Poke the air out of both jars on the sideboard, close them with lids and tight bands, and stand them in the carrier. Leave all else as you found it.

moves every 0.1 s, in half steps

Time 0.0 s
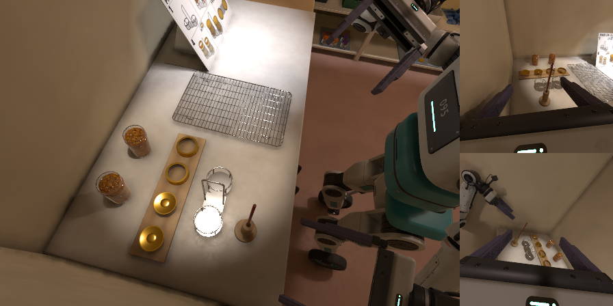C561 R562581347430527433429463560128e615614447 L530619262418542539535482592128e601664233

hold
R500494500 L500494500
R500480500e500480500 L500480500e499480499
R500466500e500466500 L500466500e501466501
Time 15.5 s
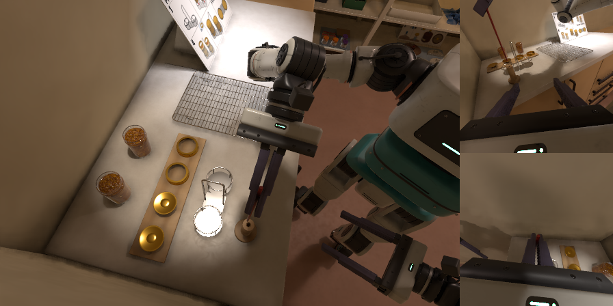C561 R510605280475562426405500532006e524614385 L566651282428536559564501577092e674672254

R436470525499520501500
R413486535500526500500
R400496539500530500500
R394500542500532500500
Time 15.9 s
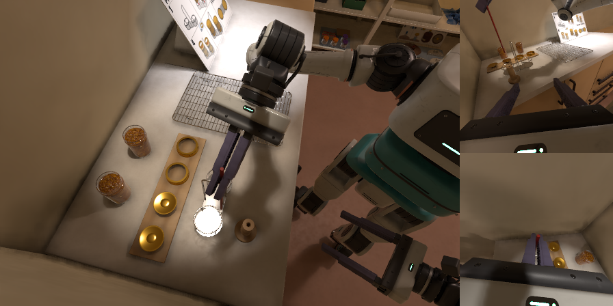C561 R490602287461562432414501550006e524612387 L566651282428536559564501577092e674672254

R393502543500532503500
R393500543500532503500
R395500543501532501500
R400500542500532500500
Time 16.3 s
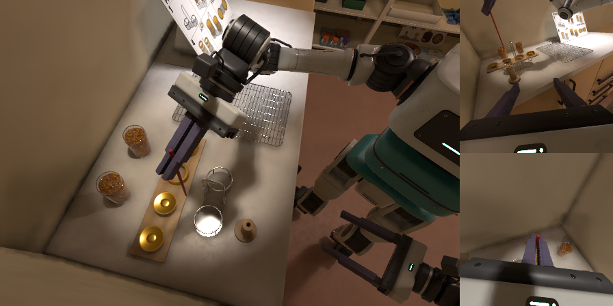C561 R467602297446562443428500569006e524610388 L566651282428536559564501577092e674672254

R410500538499530501500
R434500529500522503500
R458498517501512501500
R480498508500506500500
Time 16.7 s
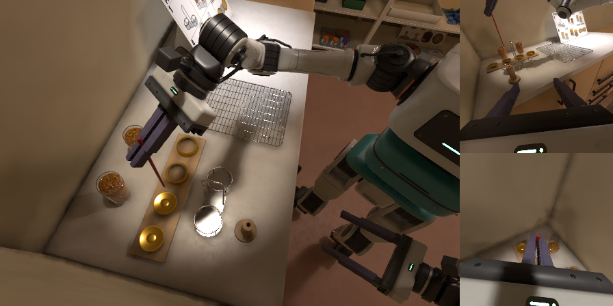C561 R454602302439562451438500578006e523609385 L566651282428536559564501577092e674672254

R494500503
R499500501
hold
hold
hold
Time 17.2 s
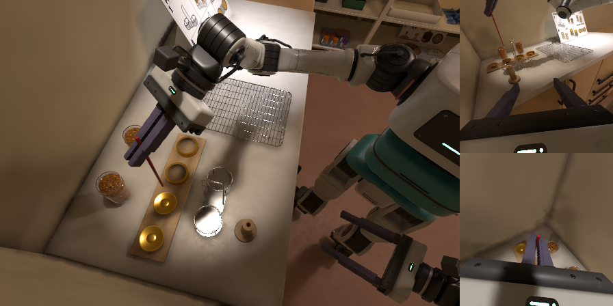C561 R454602302438562451438500579006e523609385 L566651282428536559564501577092e674672254

R487500501500502500500
R467500503500504500500
R440500507500504500500
R419500510501506501500
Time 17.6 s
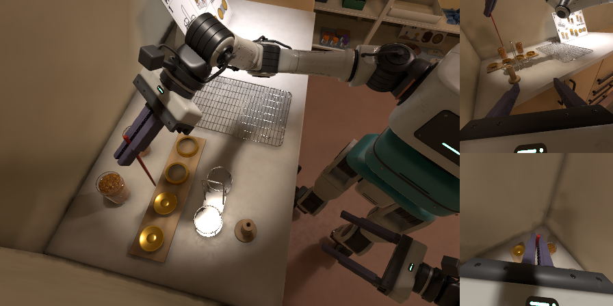C561 R447602303438562453440500580006e523608382 L566651282428536559564501577092e674672254

R408500515500508503500
R405500515500508503500
R403500514499508501500
R408502513499508501500
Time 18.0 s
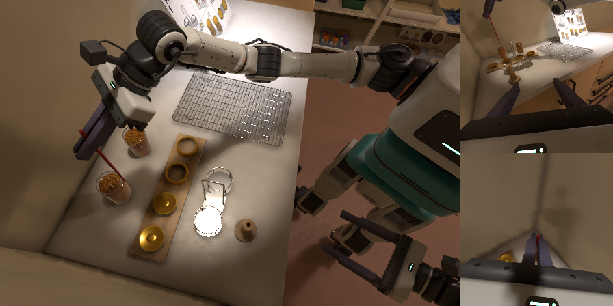C561 R427602306435562456444501583006e521602372 L566651282428536559564501577092e674672254

R426516512500508503500
R447530508
R472544505
R487556504
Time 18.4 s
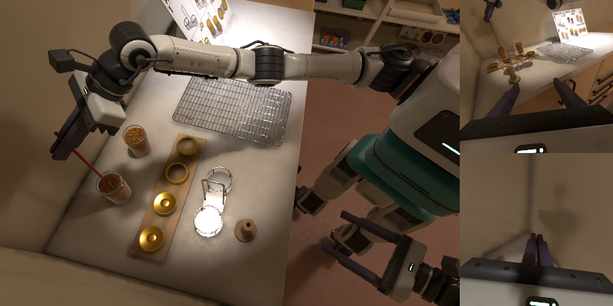C561 R415608308434562458447500585006e521599365 L566651282428536559564501577092e674672254

R493562501
R496560501
R497556500
R497552500
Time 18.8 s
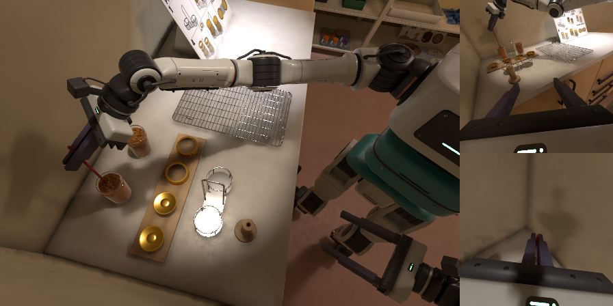C561 R414621308433561458447500585006e521607368 L566651282428536559564501577092e674672254

R497538500
R497524500
R489520494
R482522487
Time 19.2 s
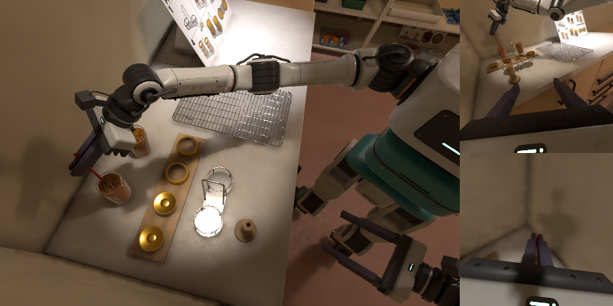C561 R412628308433561458447500585006e522609368 L567651282428536559564501577092e674672254

R487514477
R498506472
R512500475
R523500481
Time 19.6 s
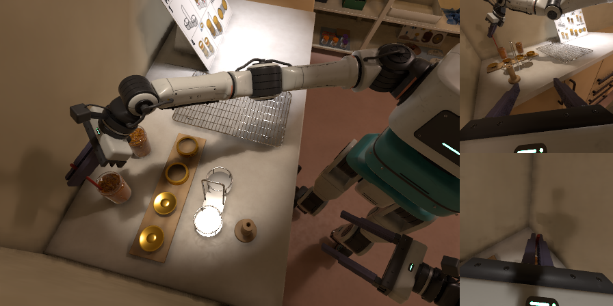C561 R412630302433562458447500585006e522608363 L566651282428536559564501577092e674672254

R529502492
R531502501
R529500508
R526500514
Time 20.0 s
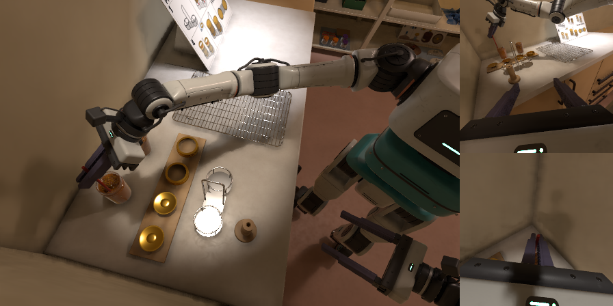C561 R418630302433561458447500585006e522613370 L566651282428536559564501577092e674672254

R522500521
R516502526
R507500531
R500500530
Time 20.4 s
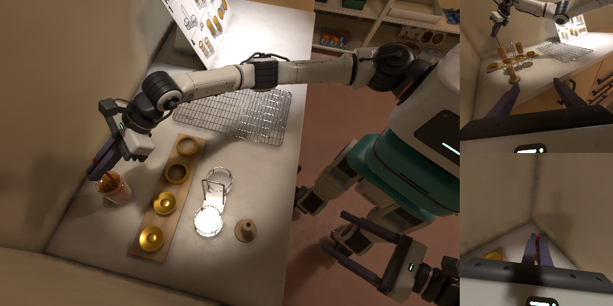C561 R422630307433561458447500585006e523615378 L566651282428536559564501577092e674672254

R492500529
R486500526
R478500523
R473500518
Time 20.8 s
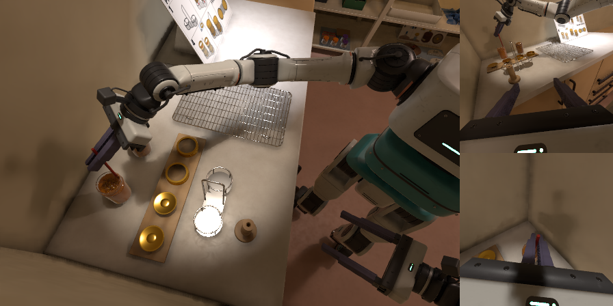C561 R419630313433561458447500585006e523615380 L566651282428536559564501577092e674672254

R470498506
R470500500
R472500491
R472500485
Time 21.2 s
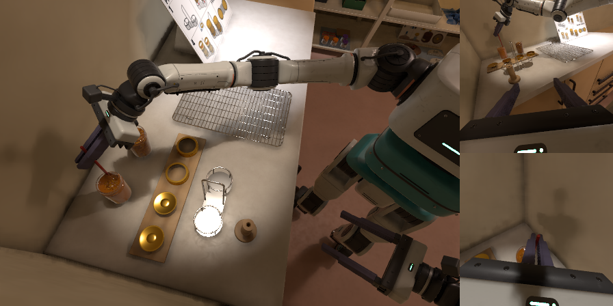C561 R412630313434562457446501584006e522611373 L566651282428536559564501577092e674672254

R478498479
R485498475501502501500
R492500471
R498500469
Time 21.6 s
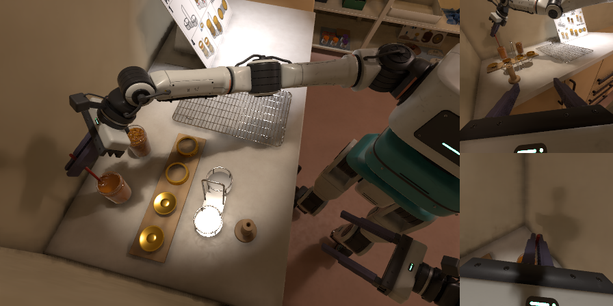C561 R409630308433562458447500585006e522607364 L566651282428536559564501577092e674672254

R505500470
R514498474
R522500477
R526502487
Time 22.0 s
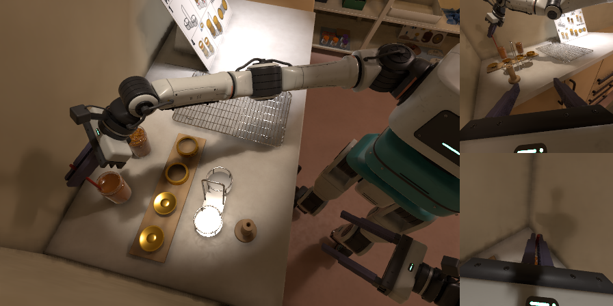C561 R412630302433561459447500585006e522608363 L566651282428536559564501577092e674672254

R525502504
R521500519
R512500519
R505500509
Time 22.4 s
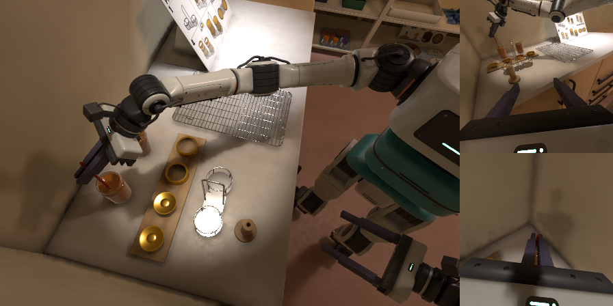C561 R416630305433561458447500585006e522612370 L566651282428536559564501577092e674672254

hold
hold
hold
hold
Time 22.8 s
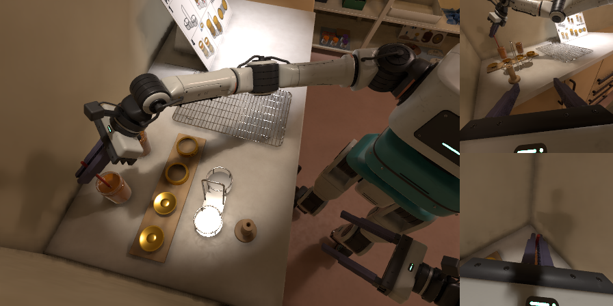C561 R416630305433561458447500585006e522612371 L566651282428536559564501577092e674672254

hold
hold
hold
hold
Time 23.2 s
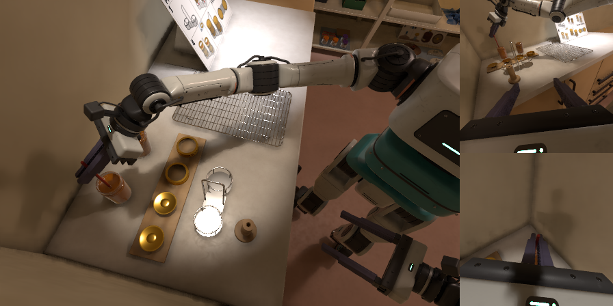C561 R416630305433561458447500585006e522612371 L566651282428536559564501577092e674672254

R500490500
R500476500
R500456500
R501438499
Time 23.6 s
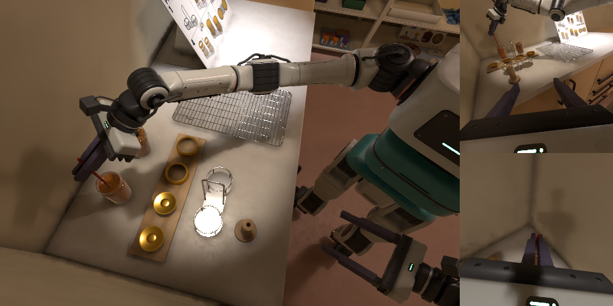C561 R416625305433561458447500585006e522609370 L566651282428536559564501577092e674672254

R501428499
R500426500
R500426506
R502434514
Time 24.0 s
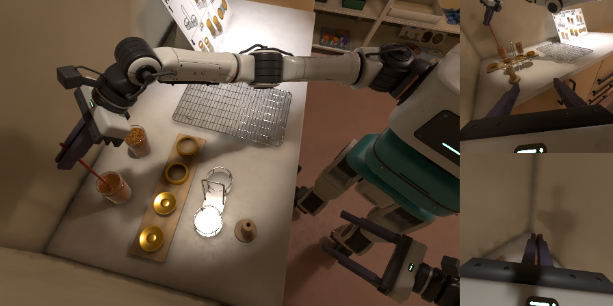C561 R416609305433562458447500585006e521600365 L566651282428536559564501577092e674672254

R507452540500498500500
R513472567
R518488590e502526572 Le501500499
R521498601500496500500
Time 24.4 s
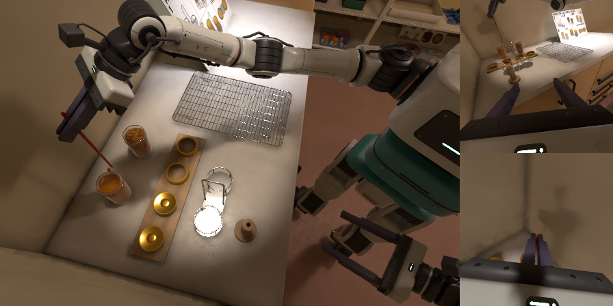C561 R419602318433561458446500584006e521600375 L566651282428536559564501577092e674672254

R522502605
R522502603499496499500
R520508591
R516520576501498499500
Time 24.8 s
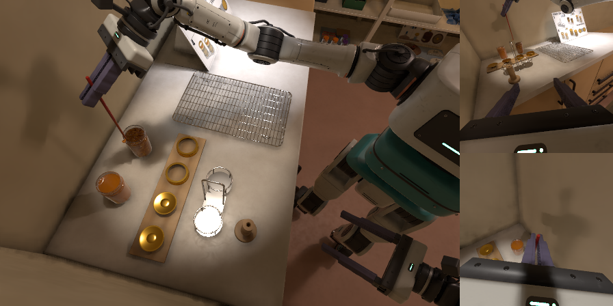C561 R423602340434561456444500583006e525604393 L567651282428536559564501577092e674672254

R511538550501498499500
R505554526
R502564511
R503566506
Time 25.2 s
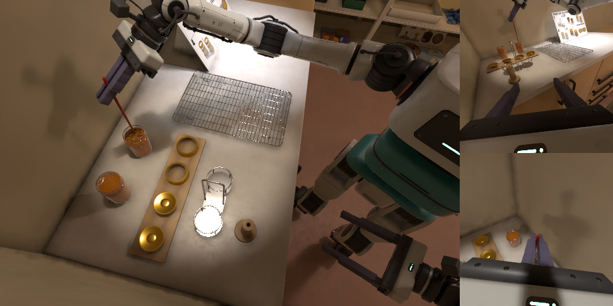C561 R425613347435562456444500583006e529608404 L566651282428536559564501577092e674672254

R501564504
R501560504
R501546504
R501530504
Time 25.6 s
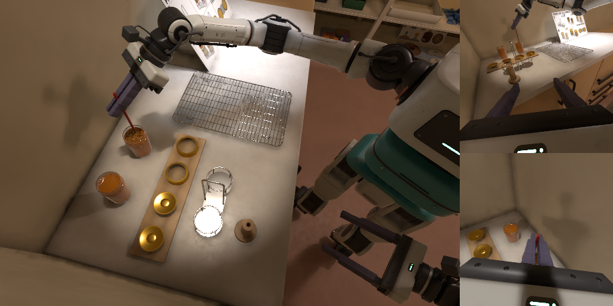C561 R425626348435561456444500583006e533609409 L566651282428536559564501577092e674672254

R494522511
R487520518
R478516515
R473508506
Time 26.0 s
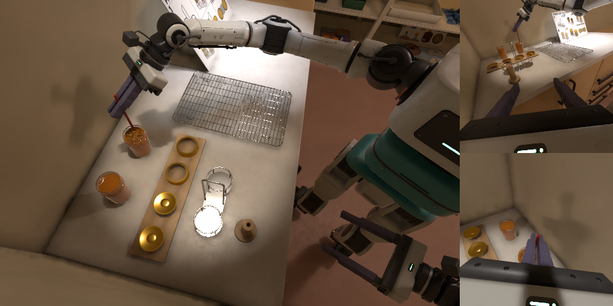C561 R422630351435562455443500582006e533610409 L566651282428536559564501577092e674672254

R476502489
R481500477
R488500473
R497500470
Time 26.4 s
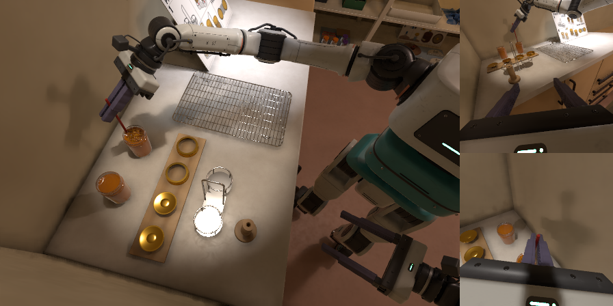C561 R418630347435562456444500583006e529612402 L566651282428536559564501577092e674672254

R507500469
R514500474
R521502478
R525500482
